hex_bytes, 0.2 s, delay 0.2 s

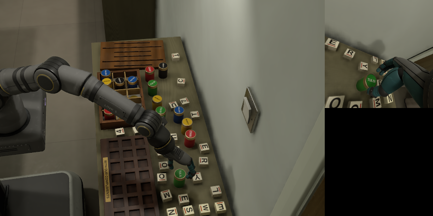R 87 1059 694, 0 100 0, 90 0 -44, 46, tips 12 10 105, 18 68 105, 4 68 105. Base. Camera 1139, 2 74 67, 100 -3 0

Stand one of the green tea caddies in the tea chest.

80B7F88AA8187F38006BA800800800800800800800800800800800800
